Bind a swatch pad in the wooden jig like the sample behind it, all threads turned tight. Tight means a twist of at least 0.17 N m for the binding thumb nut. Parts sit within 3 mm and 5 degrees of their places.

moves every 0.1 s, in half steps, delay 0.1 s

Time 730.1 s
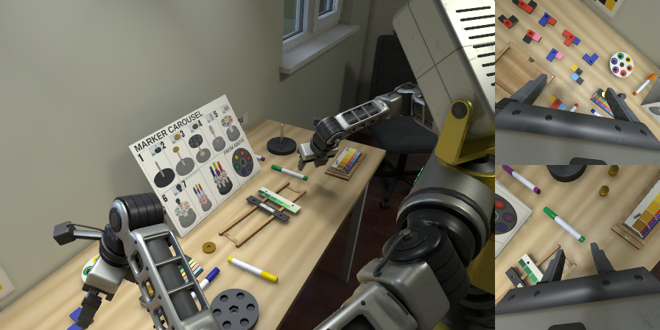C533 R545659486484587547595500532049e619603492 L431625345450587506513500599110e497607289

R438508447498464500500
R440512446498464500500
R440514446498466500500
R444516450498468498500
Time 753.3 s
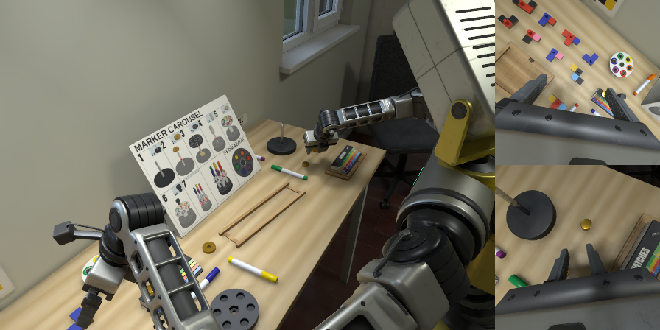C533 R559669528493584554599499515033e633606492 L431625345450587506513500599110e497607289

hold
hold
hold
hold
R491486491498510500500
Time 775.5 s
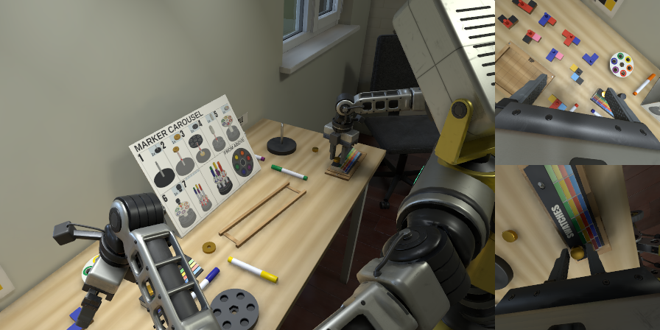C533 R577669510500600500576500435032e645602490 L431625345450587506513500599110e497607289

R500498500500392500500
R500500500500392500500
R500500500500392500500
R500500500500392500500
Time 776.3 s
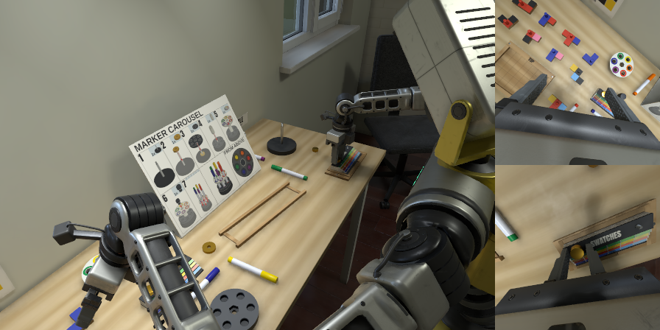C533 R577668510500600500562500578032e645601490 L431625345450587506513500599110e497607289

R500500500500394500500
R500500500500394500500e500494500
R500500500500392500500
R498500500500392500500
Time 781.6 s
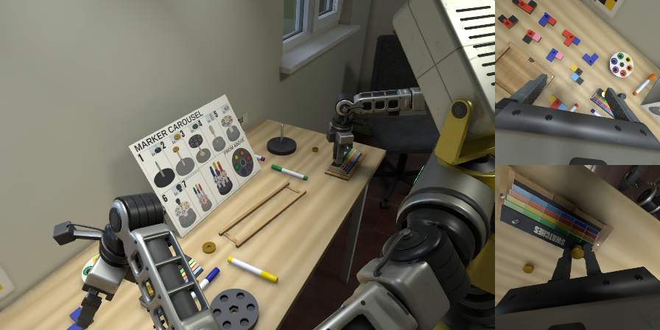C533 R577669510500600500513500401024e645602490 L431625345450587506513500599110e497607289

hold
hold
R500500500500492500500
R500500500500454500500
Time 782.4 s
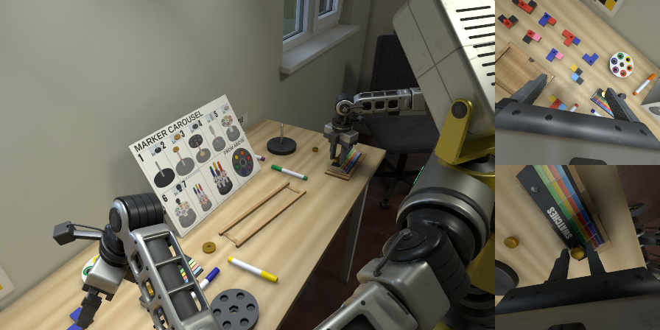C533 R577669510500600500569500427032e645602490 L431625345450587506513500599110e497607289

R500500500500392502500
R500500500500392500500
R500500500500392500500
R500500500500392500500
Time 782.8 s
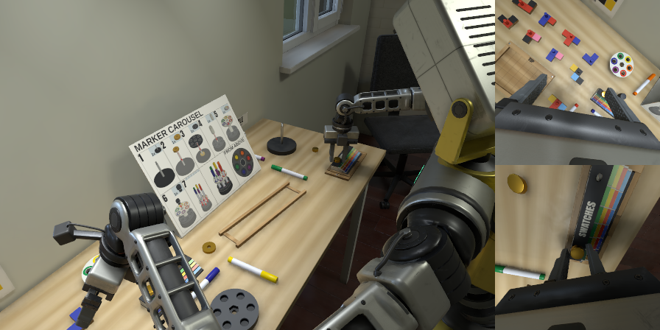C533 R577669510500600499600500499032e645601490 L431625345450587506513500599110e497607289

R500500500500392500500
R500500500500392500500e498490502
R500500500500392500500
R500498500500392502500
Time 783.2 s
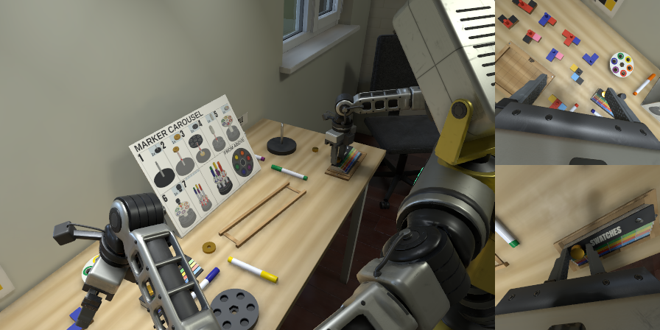C533 R577669510500600500570500572032e645601490 L431626345450587506513500599110e497607289

R500500500500392500500
R500500500500392500500
R500500500500392500500
R500500500500392500500
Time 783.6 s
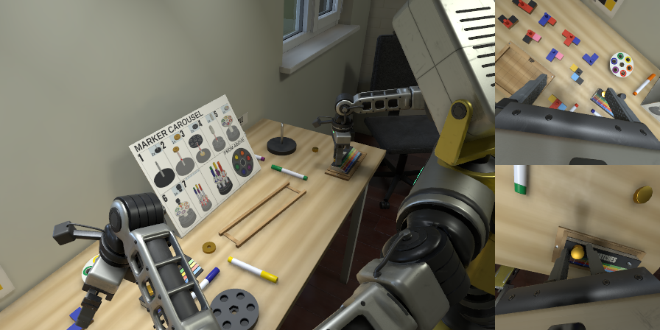C533 R577669510500600500496500600032e645600490 L431625345450587506513500599110e497607289

R500500500500392500500
R500500500500392500500
R500500500500394500500
R500502500500394500500
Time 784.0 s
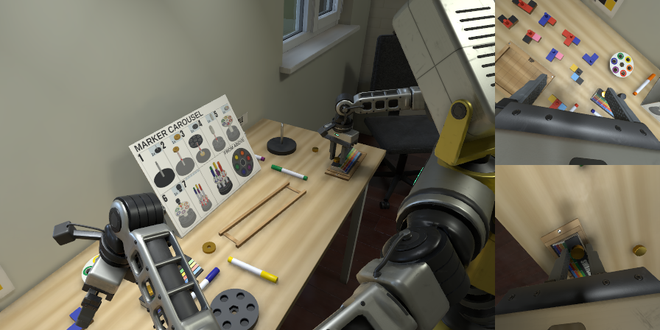C533 R577669510500600500426500567032e645601490 L431625345450587506513500599110e497607289

R500502500500392500500e500496500
R500500500500392500500
R500498500500392500500
R500500500500392500500
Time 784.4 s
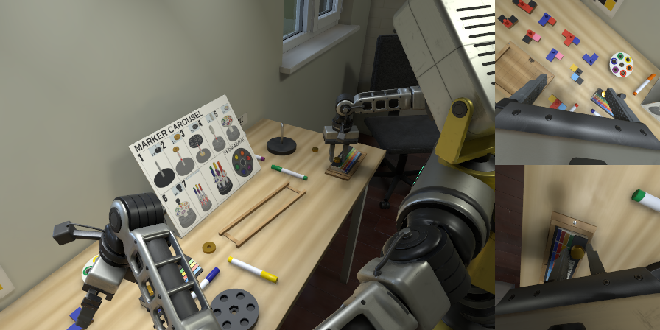C533 R577669510500600500400500493032e645600490 L431625345450587506513500599110e497607289

R500500500500400500500
R500500500500436500500
hold
hold
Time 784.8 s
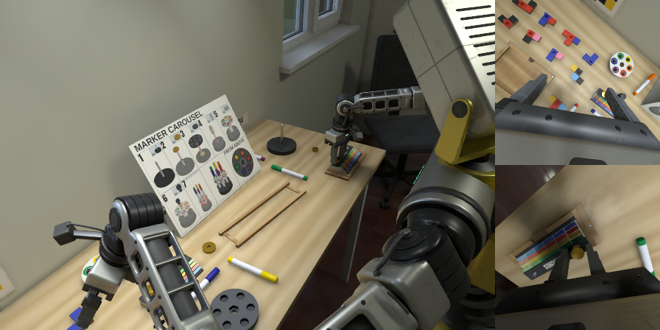C533 R577669510500600500421500439032e645600490 L431625345450587506513500599110e497607289

R500500500500500500487
hold
hold
hold
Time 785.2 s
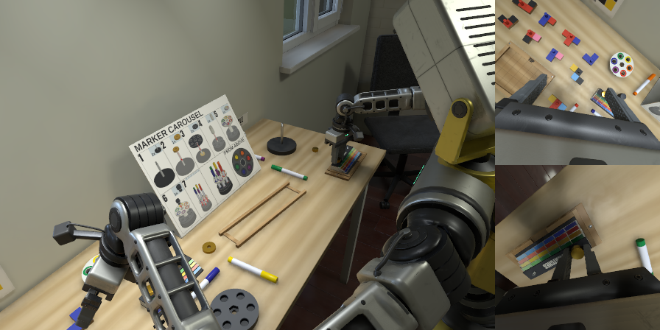C533 R577669510500600500421500439024e645600490 L431625345450587506513500599110e497607289

R500500500500508500500
R500500500500546500493
R500500500500584500504e496494502
R500500500500604500500
R500500500500608500500
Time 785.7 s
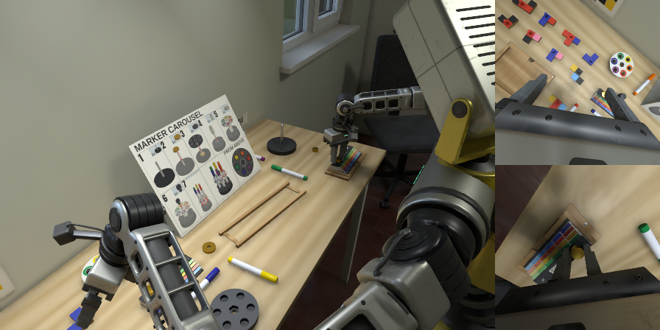C533 R577669510500600500406500467024e645600490 L431625345450587506513500599110e497607289

R500500500500608500500
R500500500500608500500
R502500500500608500500
R502500500500608500500
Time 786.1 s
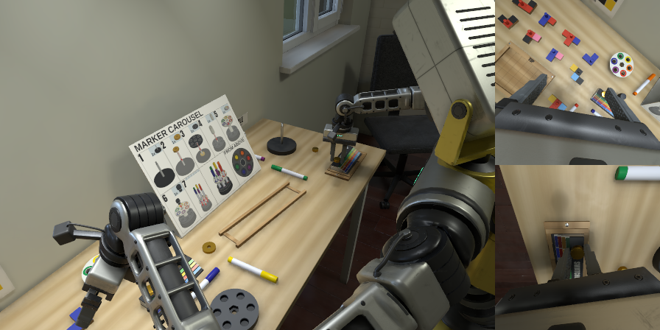C533 R577669510500600500411500545024e645600490 L431625345450587506513500599110e497607289

R500500500500608500500
R500500500498608500500
R500500500500608500500e502494500
R500500500500608500500
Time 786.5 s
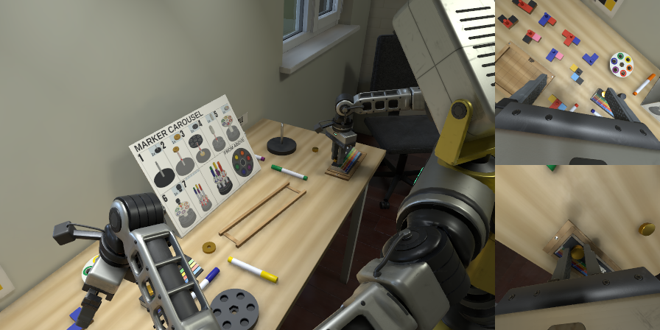C533 R577669510500600500471500596024e645601490 L431625345450587506513500599110e497607289

R500500500500608500500
R500500500500608500500
R500500500500608500500
R500500500500608500500
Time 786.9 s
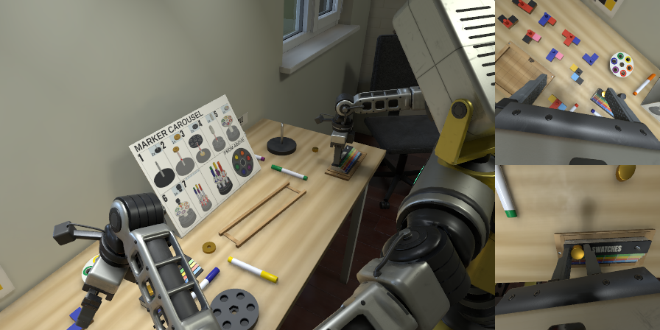C533 R577669510500600500549500587024e645601490 L431625345450587506513500599110e497607289

R500500500500608500500
R500500500500608500500
R500500500500608500500e502496500
R500500500500608500500
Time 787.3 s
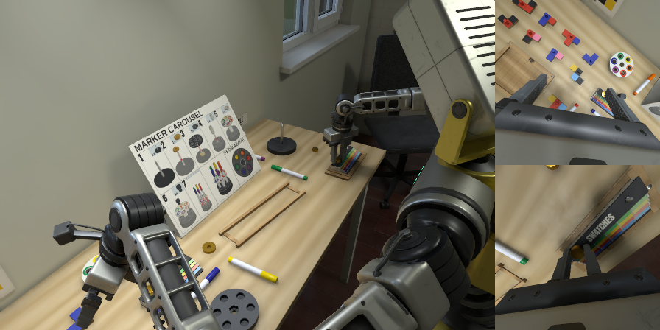C533 R577669510500600500597500525024e645601490 L431625345450587506513500599110e497607289

R500500500500608500500
R500500498500608500500
R500500498500608500500
R500500500500608500500
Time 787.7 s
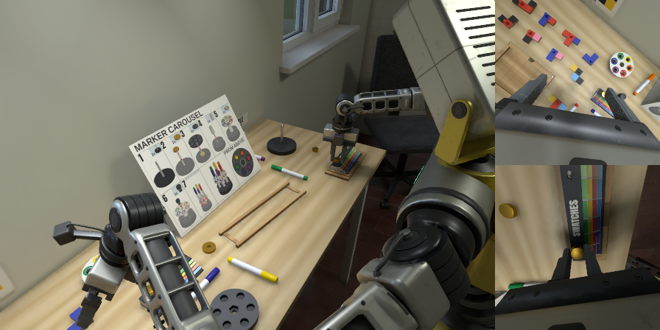C533 R577669510500600500585500448024e645601490 L431625345450587506513500599110e497607289

R500500500500608500500e500498500
R500500500500600500500
R500500500500564500500
R500500500500524500500
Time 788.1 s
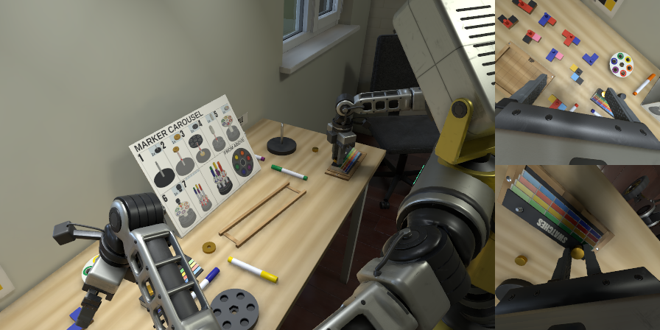C533 R577669510500600500524500403024e645601490 L431625345450587506513500599110e497607289

hold
hold
R500500500500500500510
R500500500500500500508
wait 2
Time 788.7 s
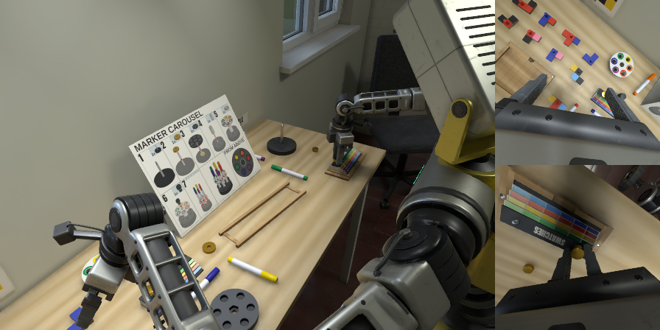C533 R577669510500600500513500401024e645601490 L431625345450587506513500599110e497607289

hold
hold
R500500500500492500500
R500500500500454500500
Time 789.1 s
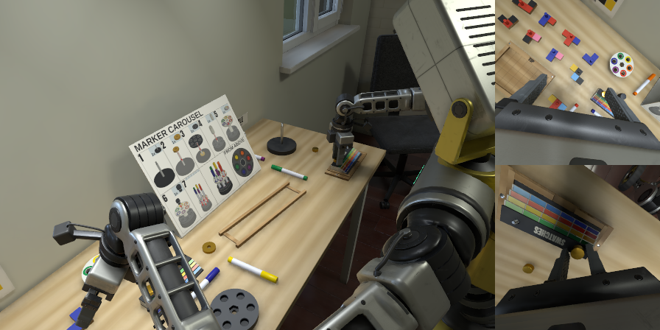C533 R577669510500600500514500401032e645601490 L431625345450587506513500599110e497607289

R500500500500414500500
R500500500500396500500
R500500500500394500500
R500500500500392500500e496494502
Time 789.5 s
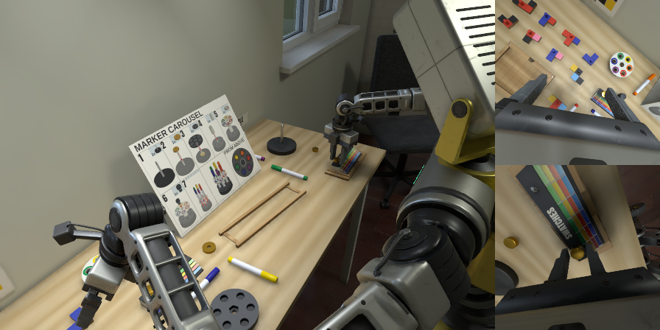C533 R577669510500600500569500427032e645602490 L431625345450587506513500599110e497607289

R500500500500392500500
R500498502500392500500
R500500500500392500500
R500500500500392500500
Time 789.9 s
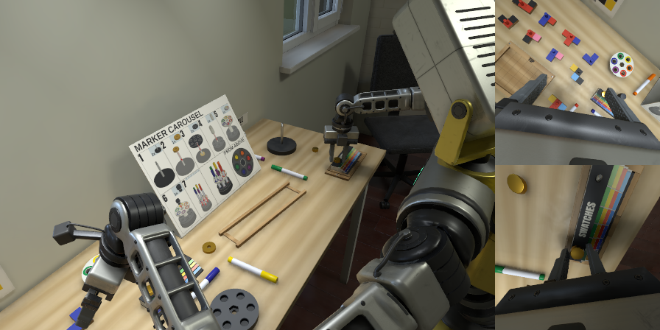C533 R577669510500600500600500499032e645601490 L431625345450587506513500599110e497607289

R500500500500392500500
R500500500500392500500
R500500500500392500500
R500500500500392500500e502494500
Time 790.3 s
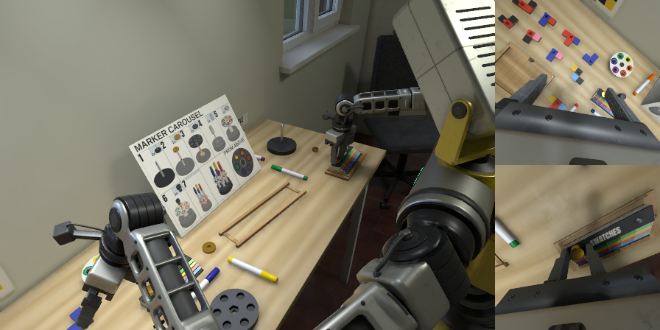C533 R577669510500600500570500572032e645601490 L431625345450587506513500599110e497607289

R500500500500392500500
R500500500500392500500
R500500500500392500500
R500500500500392500500
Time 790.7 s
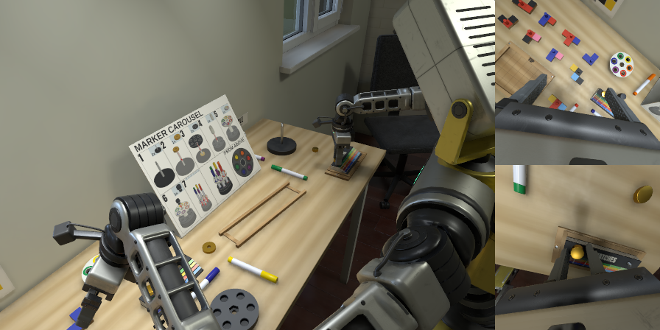C533 R577669510500600500496500600032e645601490 L431625345450587506513500599110e497607289

R500500500500394500500
R500500500498394500500
R500500500498392500500e496494502
R500500500500392500500
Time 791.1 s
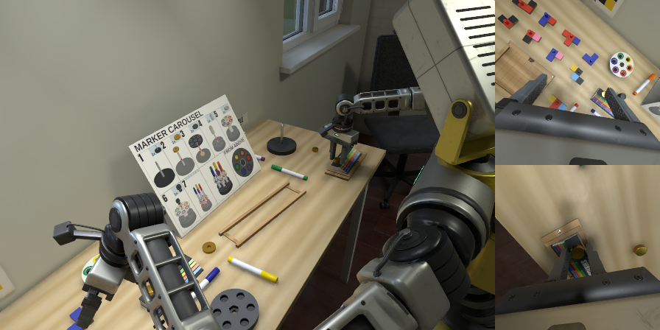C533 R577669510500600500426500567032e645601490 L431625345450587506513500599110e497607289

R500500500500392500500
R500500500500392500500
R500500500500392500500
R500500500500392500500
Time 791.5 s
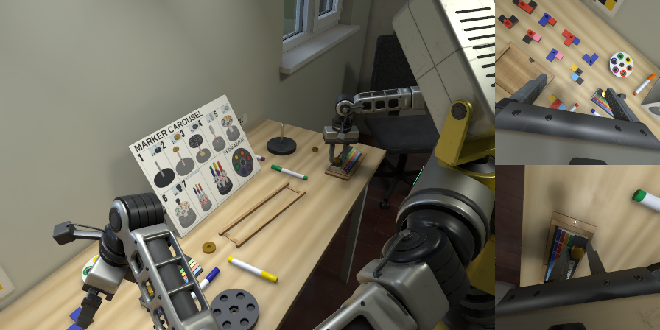C533 R577669510500600500400500493032e645600490 L431625345450587506513500599110e497607289

R500500500500400500500
R500500500500436500500
hold
hold
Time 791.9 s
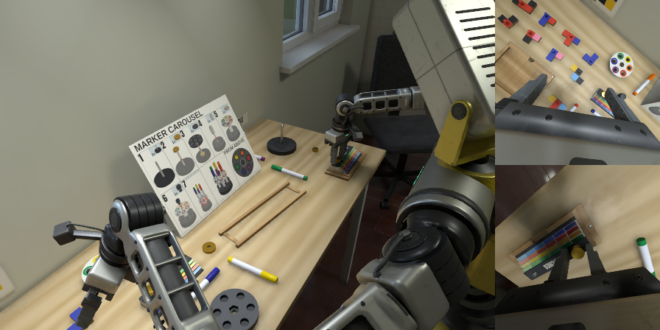C533 R577669510500600500421500439032e645601490 L431625345450587506513500599110e497607289

R500500500500500500468
hold
hold
hold
R500500500500508500500
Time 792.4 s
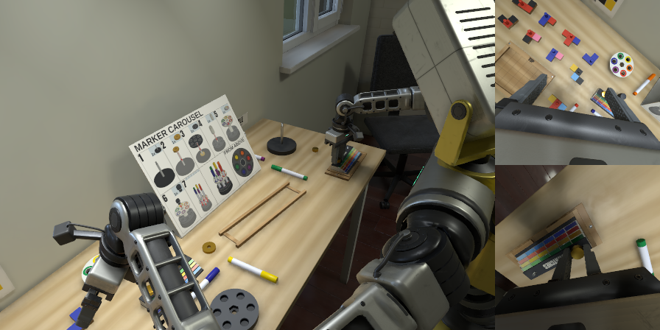C533 R577669510500600500421500439024e645601490 L431625345450587506513500599110e497607289

R500500500500542500500
R500500500500580500500e500496500
R500500500500598500500
R500500500500602500500
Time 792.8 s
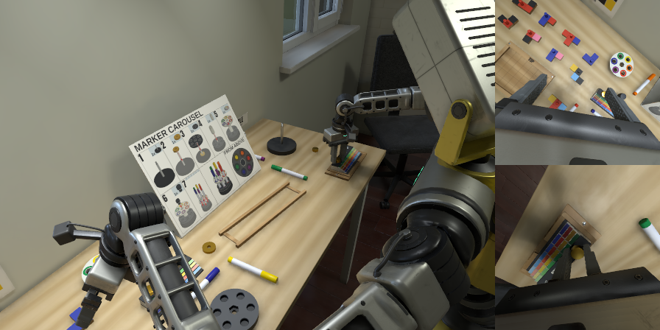C533 R577669510500600500403500474024e645600490 L431625345450587506513500599110e497607289

R500500500500602500500
R500500500500602500500
R500500500500602500500
R500500500500602500500e502496500
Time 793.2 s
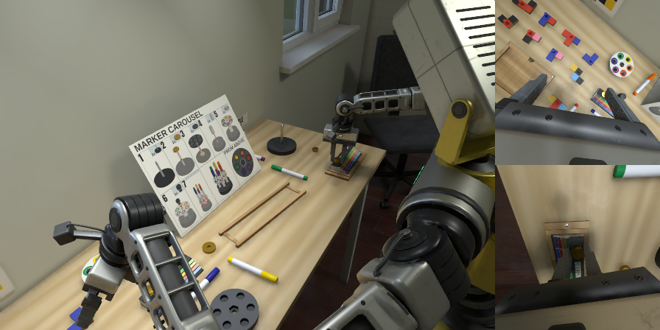C533 R577669510500600500412500548024e645601490 L431625345450587506513500599110e497607289

R500500500500602500500
R500500500500602500500
R500500500500602500500
R500500500500602500500
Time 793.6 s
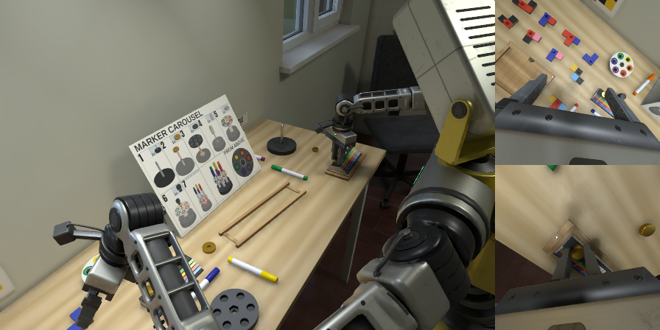C533 R577669510500600500470500595024e645601490 L431625345450587506513500599110e497607289

R500500500500602500500
R500500500500602500500
R500500500500602500500e502496500
R500500500500602500500
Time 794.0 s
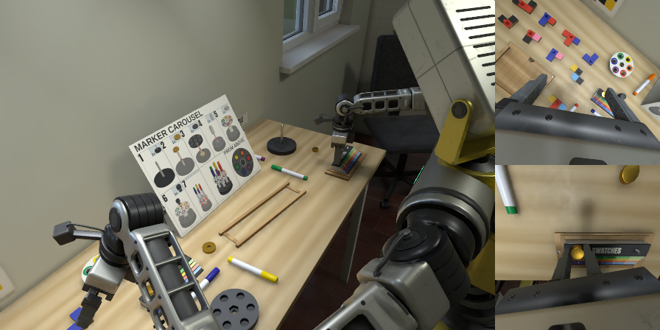C533 R577669510500600500544500590024e645601490 L431625345450587506513500599110e497607289

R500500500500602500500
R500500500500602500500
R500500500500604500500
R500500500500604500500
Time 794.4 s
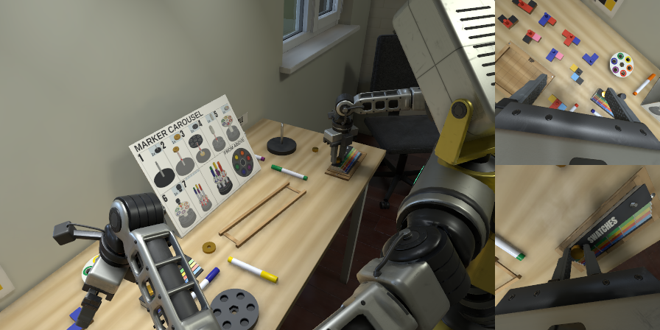C533 R577669510500600500594500535024e645601490 L431625345450587506513500599110e497607289

R500500500500602500500
R500500500500600500500e502496500
R500500498500590500500
R500500498500578500500
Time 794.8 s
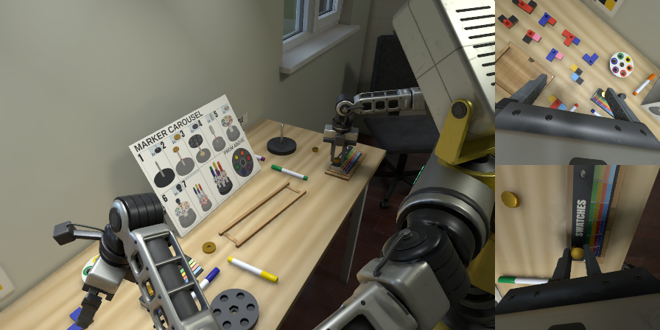C533 R577669510500600500593500462024e645601490 L431625345450587506513500599110e497607289

R502500500500572500500
R502500500500572500500
R502500500498572500500
R502500500498572500500
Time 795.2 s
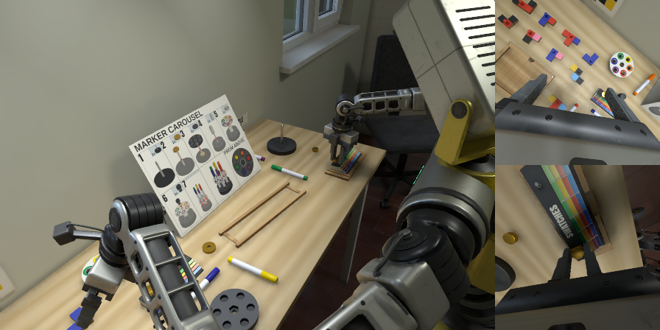C533 R577669510499600500561501421024e645601490 L431625345450587506513500599110e497607289

R502502500500574498500
R502502500500568498500
R500500498500542500500
hold
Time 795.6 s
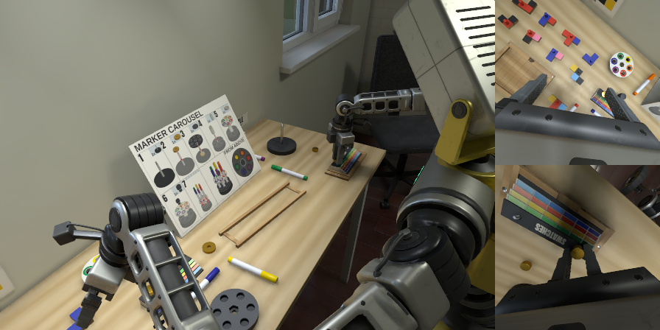C533 R577669510500600500516500401024e645602490 L431625345450587506513500599110e497607289

hold
R500500500498502500500
hold
hold
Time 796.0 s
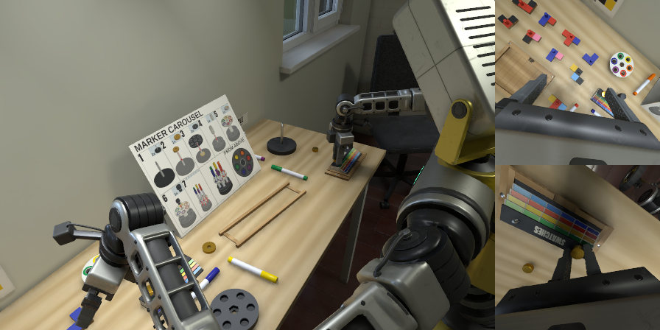C533 R577669510500600500514500401024e645602490 L431625345450587506513500599110e497607289

R500500500500500500510
hold
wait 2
R500498500
R500482500
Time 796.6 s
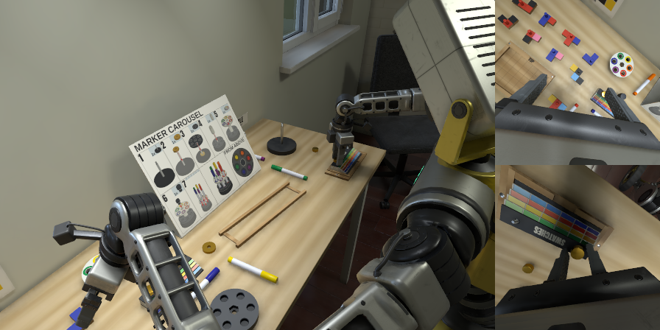C533 R577669510500600500514500401034e645602490 L431625345450587506513500599110e497607289

R498462502502494500500e502480502
R496454506508476501500e508480499
R497456510514458503500
R495456516518444503500
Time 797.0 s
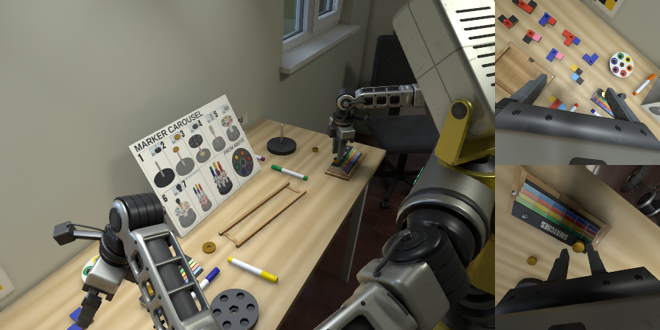C533 R576662511499600503521503402034e646599490 L431625345450587506513500599110e497607289

R488452527522436500500
R483466541524434498500
R478486552526434496500
R476506556526434494500
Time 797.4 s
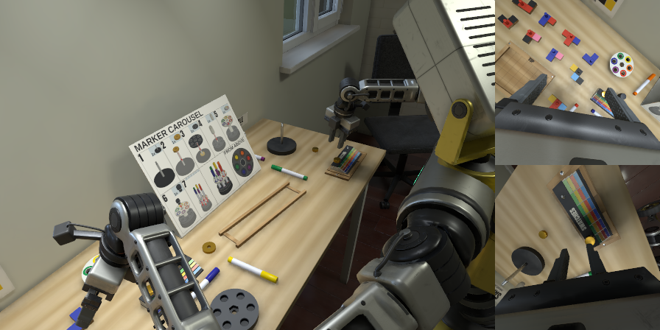C533 R574653517494598517562517423034e647597489 L431625345450587506513500599110e497607289

R478518554527436490500
R480526554527436488500
R480528552529436486500
R480532550531438484500
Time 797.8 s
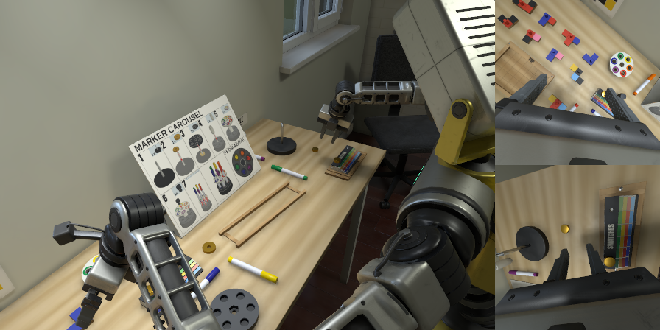C533 R569656529488594531591523465034e644599490 L431625345450587506513500599110e497607289

R481534546531440482500e486506503
R483534541531444480500e486502503
R487534535529448480500e486506503
R490530523523460484500e492512501
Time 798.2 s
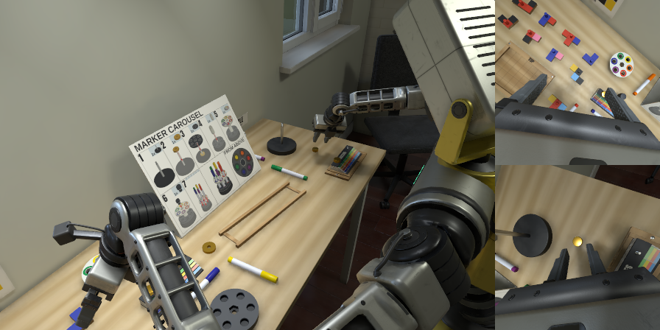C533 R565664539483587546598512513034e641601491 L431625345450587506513500599110e497607289

R495522512515474489500
R498510504508488493500
R500504500
hold
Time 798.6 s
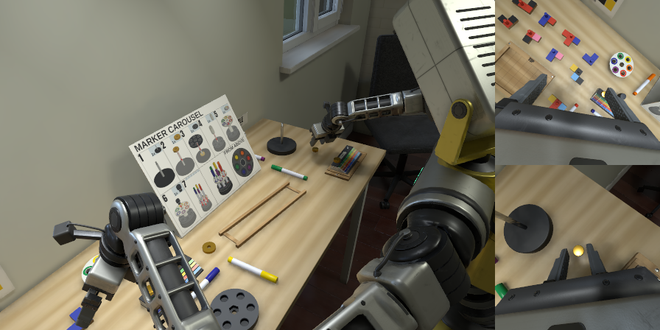C533 R564669542481583552594500535034e640602491 L431625345450587506513500599110e497607289

hold
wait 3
R497516508
R495532512
R497538508500498500500
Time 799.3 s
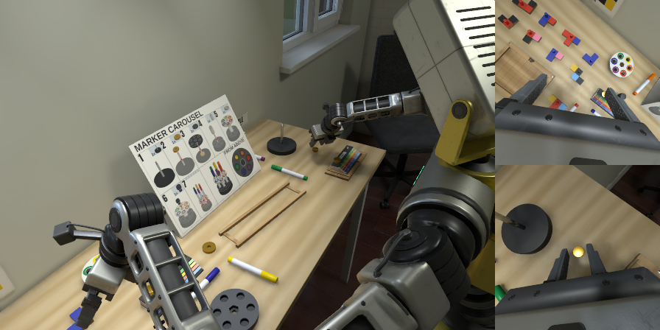C533 R563671543481583552594500534034e639603491 L431625345450587506513500599110e497607289

R498530504
R498516502
R500506500
hold
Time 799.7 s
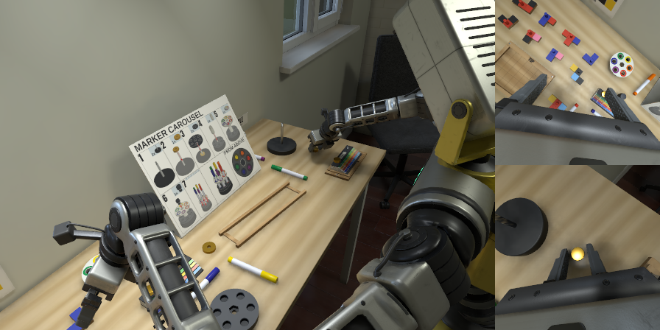C533 R563676544480583552594500535034e637605491 L431625345450587506513500599110e497607289

R500500500500500500484
hold
hold
hold
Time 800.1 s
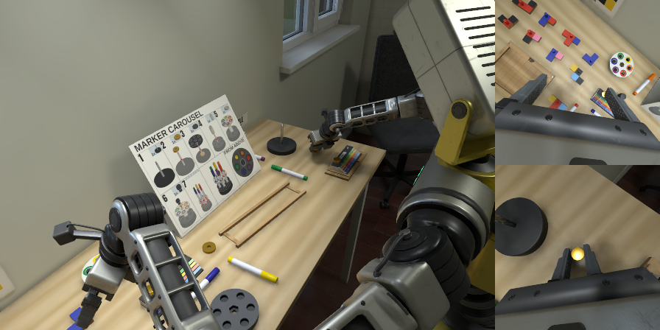C533 R563676544480583552594500535024e637605491 L431625345450587506513500599110e497607289

hold
R500500500500500500492
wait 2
R504476498500502500500
R510450493500506502500
R527430486500516502500
R548428474500526500500
R569442461500532498500
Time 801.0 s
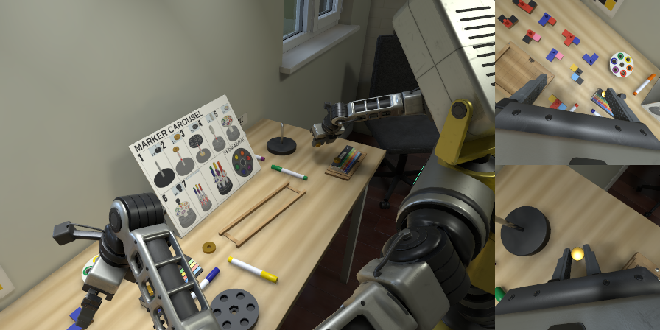C533 R566667542483583553595501530024e641602491 L431625345450587506513500599110e497607289

R585462451500534498500
R587480451500532500500
R581494454500530500500
R561508463498524500500
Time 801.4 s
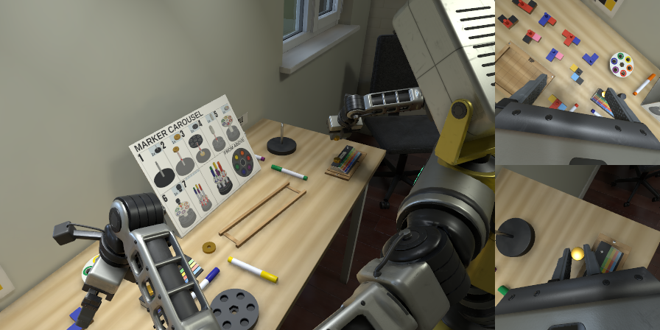C533 R582658533496583556600501507024e654598487 L431625345450587506513500599110e497607289

R540518477498518498500
R521520488500510498500
R508516497
R500512500
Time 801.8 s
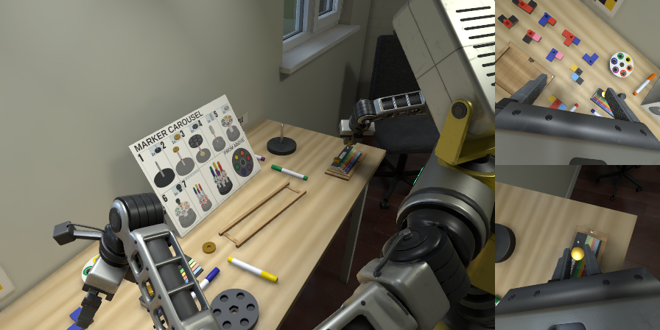C533 R592660528504583556600500493024e659598485 L431625345450587506513500599110e497607289

R500508500
hold
R500500500
hold
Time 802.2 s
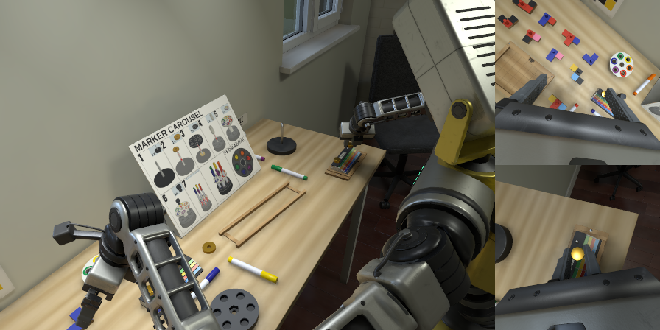C533 R592662528504583556600500493024e659598485 L431625345450587506513500599110e497607289

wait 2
R501502512
R502504524
R502504528
R502506528
